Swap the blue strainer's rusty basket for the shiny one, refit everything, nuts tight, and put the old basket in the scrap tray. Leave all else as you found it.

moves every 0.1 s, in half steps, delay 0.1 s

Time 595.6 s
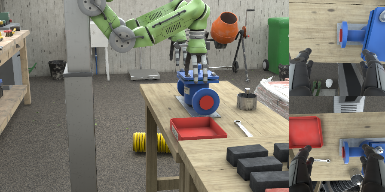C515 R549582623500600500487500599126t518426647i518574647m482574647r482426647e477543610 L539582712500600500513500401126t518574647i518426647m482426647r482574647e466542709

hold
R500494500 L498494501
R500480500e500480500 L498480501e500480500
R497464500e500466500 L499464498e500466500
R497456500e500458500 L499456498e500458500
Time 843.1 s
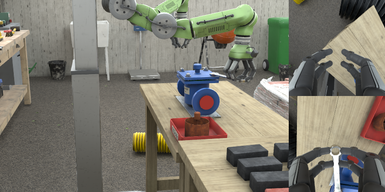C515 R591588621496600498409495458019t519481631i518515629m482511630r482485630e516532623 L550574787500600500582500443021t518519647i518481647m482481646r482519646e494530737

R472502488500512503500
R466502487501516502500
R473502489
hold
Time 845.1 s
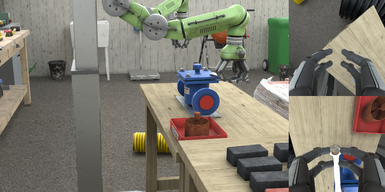C515 R581588617495600499402495483019t519480631i518515629m482511630r482485630e507533622 L550574787500600500582500443021t518519647i518481647m482481646r482519646e494530737

R475502496
hold
hold
R473502497501510502500
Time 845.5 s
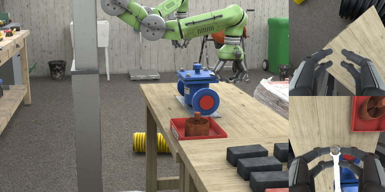C515 R580587617495600499401495485019t519480631i518515629m482511630r482485630e506534622 L550574787500600500582500443021t518519647i518481647m482481646r482519646e494530737

R464502494501516502500
R468502496
R476502497501506502500
hold
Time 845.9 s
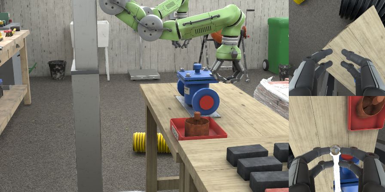C515 R578587617495600499400495492019t519480631i518514629m482511630r482485630e503534622 L550574787500600500582500443021t518519647i518481647m482481646r482519646e494530737

hold
R472504498501510502500
R462502497501516502500
R464502498501514502500
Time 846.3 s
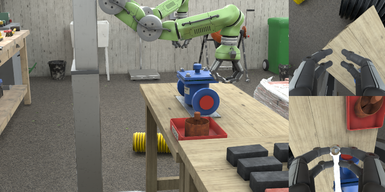C515 R576587617495600499400495497019t519480631i518514629m482511630r482485630e501534622 L550574787500600500582500443021t518519647i518481647m482481646r482519646e494530737

hold
hold
hold
R470504499503510500500
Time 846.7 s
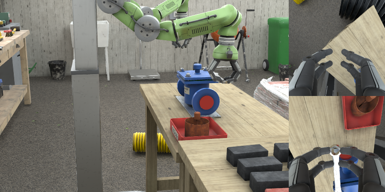C515 R575587617495600499400495499019t519480631i518514629m482511630r482485630e501534622 L550574787500600500582500443021t518519647i518481647m482481646r482519646e494530737

R461502500503516500500
R466502500501514502500
hold
hold
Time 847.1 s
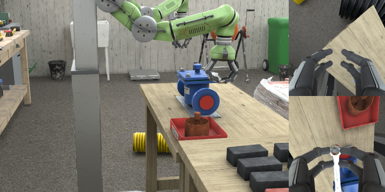C515 R572587617495600500400495506019t519480631i518514629m482511630r482485630e498535622 L550574787500600500582500443021t518519647i518481647m482481646r482519646e494530737

hold
R470504502501510502500
R460502501501518502500
R464502501
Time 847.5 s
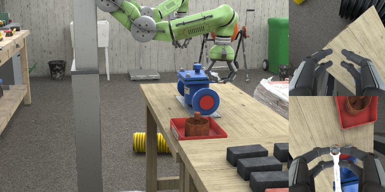C515 R571587617495600500401495511019t519478631i518513629m482510630r482484630e496535622 L551574787500600500582500443021t518519647i518481647m482481646r482519646e494530737

hold
R470504502
hold
hold
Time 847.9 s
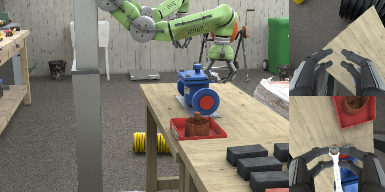C515 R571587617495600499401495512019t519477631i518512629m482509630r482483630e495535623 L551574787500600500582500443021t518519647i518481647m482481646r482519646e493530737

R481506501504500502500
R490506500504494502500
R500502500501490502500
R506502498500490500500
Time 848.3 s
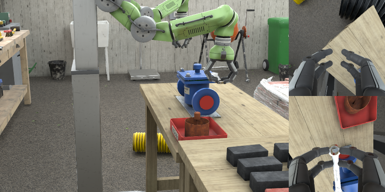C515 R571587617494600500400494507019t519479631i518514629m482510631r482484630e498535622 L550574787500600500582500443021t518519647i518481647m482481646r482519646e494530737

R505502494
R505502487i500478484r500526483
R504500478500498500500
R505498469
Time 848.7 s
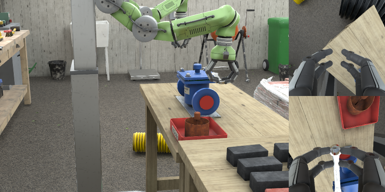C515 R573588616494600500400494504019t519481631i518515629m482511631r482485630e500535622 L550574787500600500582500443021t518519647i518481647m482481646r482519646e494530737

R505496465
R503496466
hold
hold
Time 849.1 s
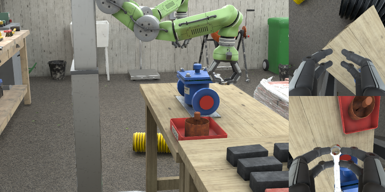C515 R574587610494600500400494503019t519481631i518515629m482511631r482485630e501534621 L550574786500600500582500443021t518519647i518481647m482481646r482519646e494530737

hold
R500498503502500499500
hold
hold
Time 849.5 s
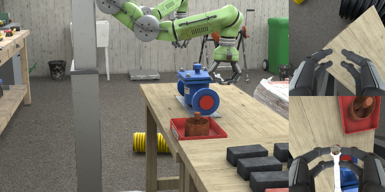C515 R574587611495600500400495503019t519481631i518515629m482511631r482485630e501534621 L550574787500600500582500443021t518519647i518481647m482481646r482519646e494530737

R498478497
R498454501
R498436518500488500500
R497432541501472502500i500476483m500478482r500524484
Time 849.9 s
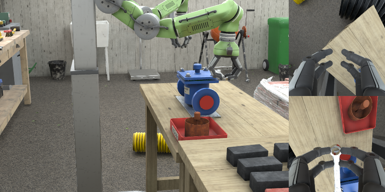C515 R574579612495600500400495500019t519481631i518515629m482511631r482485630e502531621 L550574787500600500582500443021t518519647i518481647m482481646r482519646e494530737

R498452570501452502500
R498480594502434499500
R498498606502426499500e504502517
R499500608503426500500e510504518
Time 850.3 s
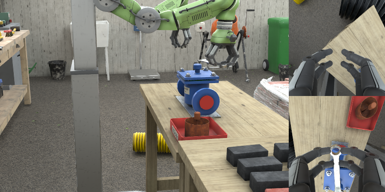C515 R574573630495600497409495458019t519481631i518515629m482511631r482485630e502527624 L550574787500600500582500443021t518519647i518481647m482481646r482519646e494530737

R499498608503426500500
R498498606503426500500
R497498607503424500500
R497498607502424499500
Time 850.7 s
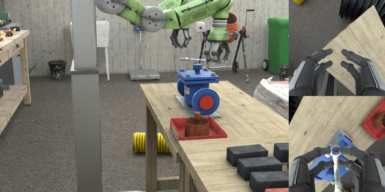C515 R574574653496600495445494417019t519481631i518515629m482511631r482485630e505526629 L550574787500600500582500443021t518519647i518481647m482481646r482519646e494530737

R498498606502426499500
R498498606503426500500
R499498608503426500500
R499498608503426500500
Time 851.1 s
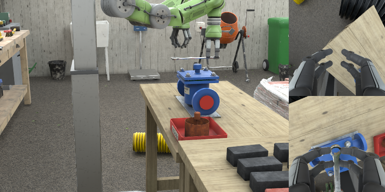C515 R574574676499600494497494400019t519481631i518515629m482511631r482485630e511524637 L550574787500600500582500443021t518519647i518481647m482481646r482519646e494530737

R498498606503426500500
R498498606503426500500
R498498606502424499500
R498496606503424498500
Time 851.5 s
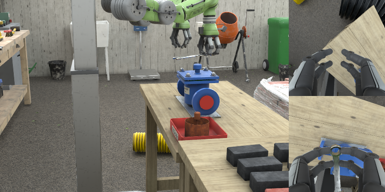C515 R574574699503600494550493413019t519481631i518515629m482511631r482485630e517520649 L550574787500600500582500443021t518519647i518481647m482481646r482519646e494530737

R498496606504426499500
R500496605503426500500
R500496605502426499500
R499502600502428499500
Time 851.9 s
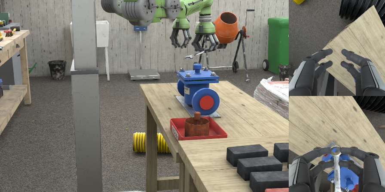C515 R574573722505600496588494452019t519481631i518515629m482511631r482485630e522514664 L550574787500600500582500443021t518519647i518481647m482481646r482519646e494530737

R500524583503440500500
R500548559504456499500
R501554529503478498500
R500546507502492499500
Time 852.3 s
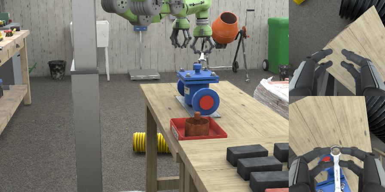C515 R573582736506600499598494483019t519481631i518515629m482511631r482485630e525513673 L550574787500600500582500443021t518519647i518481647m482481646r482519646e494530737

R501528494
R500512490
hold
hold
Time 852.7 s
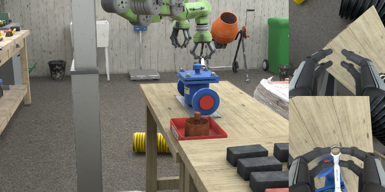C515 R574586735506600499599494484019t519481631i518515629m482511631r482485630e525515673 L550574787500600500582500443021t518519647i518481647m482481646r482519646e494530737

R499498498
hold
hold
R499500496
R499502491
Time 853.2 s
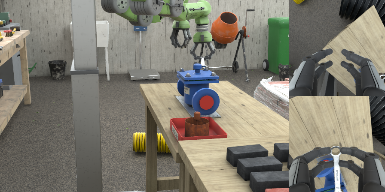C515 R574586735506600500599494484019t519481631i518515629m482511631r482485630e525515673 L550574787500600500582500443021t518519647i518481647m482481646r482519646e494530737

R499500488
R499498488
R499498488t499517490i500475482
R499498488
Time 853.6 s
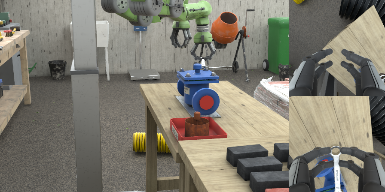C515 R574587734506600500599494484019t519481631i518515629m482511631r482485630e525516671 L550574787500600500582500443021t518519647i518481647m482481646r482519646e494530737

R499498491
R499498491497500500500
R501498492
R504498495
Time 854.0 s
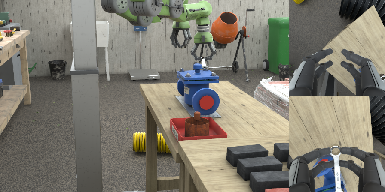C515 R574587733506600499599494484019t518481631i518515629m482511631r482486630e525516671 L550574787500600500582500443021t518519647i518481647m482481646r482519646e494530737

R510498493500504500500
R517496493500508500500
R523496491500512500500
R526498489500516500500
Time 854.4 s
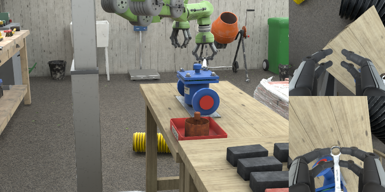C515 R577587732506600499598494479019t518481631i518515629m482511631r482485630e527515671 L550574787500600500582500443021t518519647i518481647m482481646r482519646e494530737

R524498488500516500500
R519498489498512501500
R504496492499502498500
R488496494499494498500
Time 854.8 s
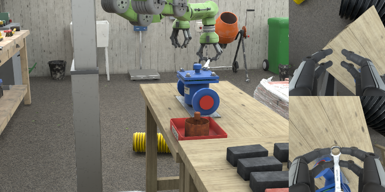C515 R582587730505600498595494469019t518481631i518515629m482511631r482485630e529515672 L550574787500600500582500443021t518519647i518481647m482481646r482519646e494530737

R487496495500492500500
R493496497
hold
hold
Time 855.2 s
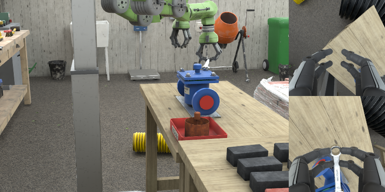C515 R580587730506600498596494472019t518481631i518515629m482511631r482485629e528515671 L550574787500600500582500443021t518519647i518481647m482481646r482519646e494530737

hold
hold
R495498493
R493500490
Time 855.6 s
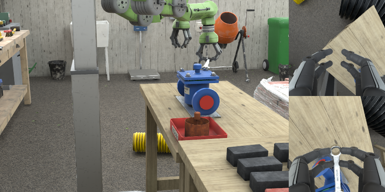C515 R581587730506600498596494472019t518481631i518515629m482511631r482485629e528515671 L550574787500600500582500443021t518519647i518481647m482481646r482519646e494530737

R496500488
R502500486500502500500t501517490i499475481m499477481r499524485
R511500485500508500500
R520500486500516500500
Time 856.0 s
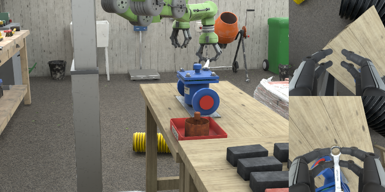C515 R581587728506600498595494471019t518481631i518515629m482511631r482486630e528516669 L550574787500600500582500443021t518519647i518481647m482481646r482519646e494530737

R533498484498526501500
R543500477497534500500
R548498471499538498500
R550496467500540500500
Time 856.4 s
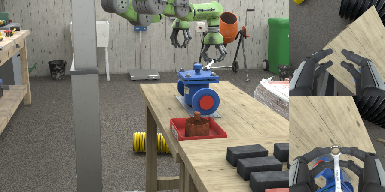C515 R589588724506600497588494453019t519481631i518515629m482511631r482485630e534515670 L550574787500600500582500443021t518519647i518481647m482481646r482519646e494530737

R547496462500540500500
R543496460500538500500
R541498457500538500500
R538498454499540498500
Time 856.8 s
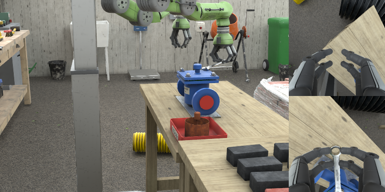C515 R598588718504600496571494430019t519481631i518515629m482511631r482485630e540513668 L550574787500600500582500443021t518519647i518481647m482481646r482519646e494530737

R536498450499540498500
R534496447500538500500
R529498443500538500500
R525498441498540501500
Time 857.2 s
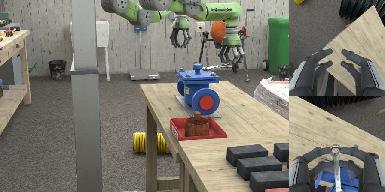C515 R606587708503600495549494413019t519481631i518515629m482511631r482485630e544514664 L550574787500600500582500443021t518519647i518481647m482481646r482519646e494530737

R521498439498540501500
R517498437500540500500
R513498435499540498500
R509498433498540501500
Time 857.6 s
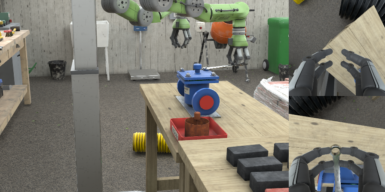C515 R611587697501600494522494403019t519481631i518515629m482511631r482485630e545516658 L550574787500600500582500443021t518519647i518481647m482481646r482519646e494530737

R505500433498540501500
R499500432498540501500
R495500430498538501500
R491500431500538500500
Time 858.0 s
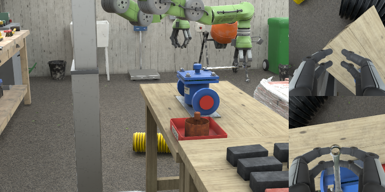C515 R612587685500600494494494400019t519480631i518515629m482511631r482485630e543519651 L550574787500600500582500443021t518519647i518481647m482481646r482519646e494530737

R485500430498540501500
R481500430498540501500
R475500432498540501500
R473500436498538501500
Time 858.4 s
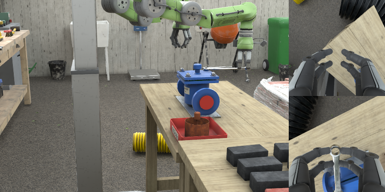C515 R610587674498600494467494406019t519480631i518515629m482511631r482485630e539524644 L550574787500600500582500443021t518519647i518481647m482481646r482519646e494530737

R479500456500524503500
hold
hold
hold
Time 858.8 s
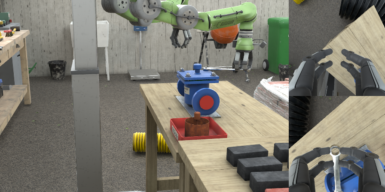C515 R608587668497600494454494412019t519480631i518515629m482511631r482485630e537525642 L550574787500600500582500443021t518519647i518481647m482481646r482519646e494530737

R487500478498508501500t500518491i499476481m499478481r499525485
R481500469500516500500i499476481m499478481r499525485
R483502473i499476481m499478481r499525485
R487502482500506503500i499476481m499478481r499525485
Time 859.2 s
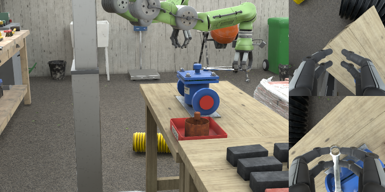C515 R606587666498600494448494415019t519480631i518514629m482511631r482485630e535527640 L550574787500600500582500443021t518519647i518481647m482481646r482519646e494530737

R490502485500502503500i499476481m499478481r499525485
Ri499476481m499478481r499525485
Ri499476481m499478481r499525485
R491500487i499476481m499478481r499525485
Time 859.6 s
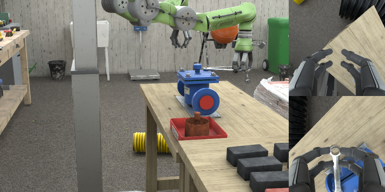C515 R606587665497600494447494415019t519480631i518514629m482511631r482485630e535527640 L550574787500600500582500443021t518519647i518481647m482481646r482519646e494530737

R485500479501508502500i499476481m499478481r499525485
R479502470500516503500i499476481m499478481r499525485
R482502474i499476481m499478481r499525485
Rt499518490i499476481m499478481r499525485
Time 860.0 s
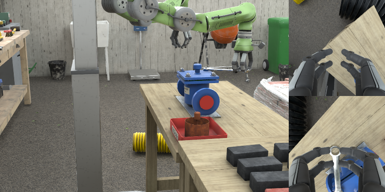C515 R605587663496600495442494419019t519480631i518514629m482511631r482485630e534527639 L550574787500600500582500443021t518519647i518481647m482481646r482519646e494530737

R491500487500502500500t499519488i500478485m500478482r500525483
hold
hold
R482502478500508503500
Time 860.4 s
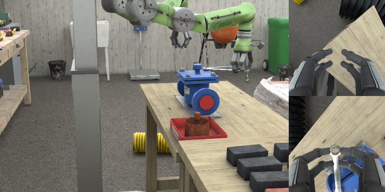C515 R605587663497600495441494419019t518480631i518514629m482511630r482485630e533528639 L550574787500600500582500443021t518519647i518481647m482481646r482519646e494530737

R478502472501514502500
R480502475501512502500
R485500481
hold
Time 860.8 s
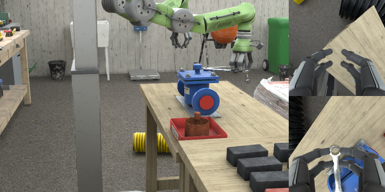C515 R603587661496600495436494424019t517480631i518514629m482511631r482485630e532528638 L550574787500600500582500443021t518519647i518481647m482481646r482519646e494530737

hold
R481502479501508502500
R476502473501514502500
R477502474501512502500
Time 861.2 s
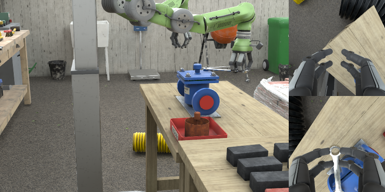C515 R602587660496600495433493426019t517480631i518514629m482511631r482485630e530529637 L550574787500600500582500443021t518519647i518481647m482481646r482519646e494530737

hold
hold
hold
R482502481500508500500
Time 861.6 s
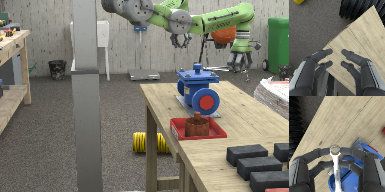C515 R601587658496600495430493428019t517480631i518514629m482511631r482485630e530530636 L550574787500600500582500443021t518519647i518481647m482481646r482519646e494530737

R474502474500514500500e482502488
R476502476
R481502484501504502500
hold
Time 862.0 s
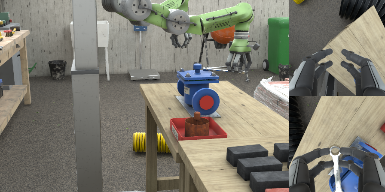C515 R599587656496600495426494433019t517480631i518514629m482511630r482485630e527530635 L550574787500600500582500443021t518519647i518481647m482481646r482519646e494530737

hold
R479502480501508502500
R470502475501516502500
R474502477
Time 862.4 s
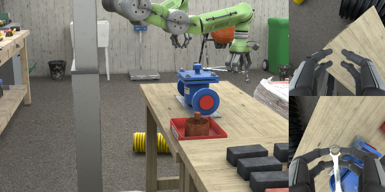C515 R598587655495600496424494436019t517480631i518514629m482511630r482485630e526530634 L550574787500600500582500443021t518519647i518481647m482481646r482519646e494530737

R481502484
hold
hold
R477502482501508502500
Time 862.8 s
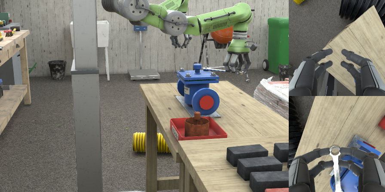C515 R597587654495600496422494438019t517480631i518514629m482511630r482485630e525530634 L550574787500600500582500443021t518519647i518481647m482481646r482519646e494530737

R468502476501516502500
R471502479
hold
hold
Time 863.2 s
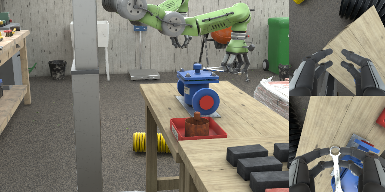C515 R595587653495600496417494444019t517480631i518514629m482511630r482485630e523531633 L550574787500600500582500443021t518519647i518481647m482481646r482519646e494530737

hold
R476502483501508502500
R468502478501516502500
R470502482
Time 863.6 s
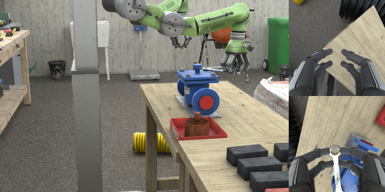C515 R593587651495600496415494448019t517479631i518514629m482511630r482485630e521532632 L550574787500600500582500443021t518519647i518481647m482481646r482519646e494530737

R478502486
R482502488501502502500
hold
R483502490501502502500
R474502484501508502500
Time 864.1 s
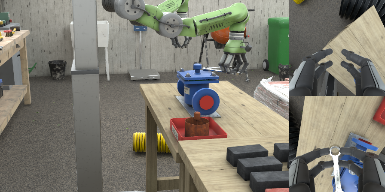C515 R592587651495600496414493450019t517479631i518514629m482511630r482485630e521532632 L550574787500600500582500443021t518519647i518481647m482481646r482519646e494530737

R466502480501514502500
R470502482501512502500
hold
hold
